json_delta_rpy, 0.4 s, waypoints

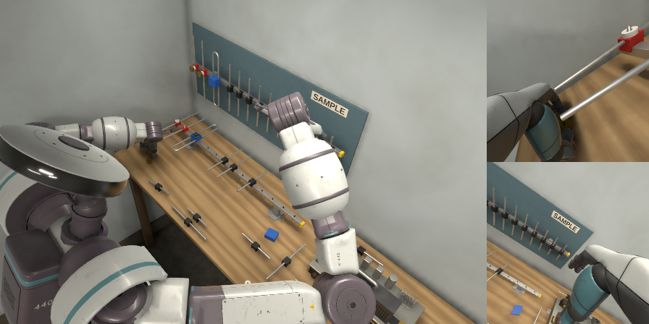R 688 -157 506, 0 0 -100, 100 0 0, 119, tips 21 -14 152, 30 130 154, 6 130 155. L 599 673 -1, 0 0 -100, 1 -100 0, 10, tips 25 -35 132, 27 -79 134, 9 -53 89. Base. Camera 10 -599 1211, 51 52 -68, 74 -68 4

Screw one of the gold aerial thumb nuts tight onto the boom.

{"right": {"position": {"x": -0.1, "y": -0.1, "z": 0.1}, "thumb": {"thumb_x": 0.0, "thumb_y": 0.1, "thumb_z": 0.0}}, "left": {"position": {"x": 6.8, "y": 2.6, "z": 91.1}, "rotation": {"roll": -0.1, "pitch": 0.3, "yaw": -6.9}, "grip": 0.00, "thumb": {"thumb_x": 0.0, "thumb_y": -5.5, "thumb_z": -1.4}, "index": {"index_x": 1.0, "index_y": 6.9, "index_z": -2.0}, "middle": {"middle_x": 0.0, "middle_y": -0.3, "middle_z": -8.2}}, "base": {"forward": -0.1, "left": 0.0, "turn_left": 0.0}}
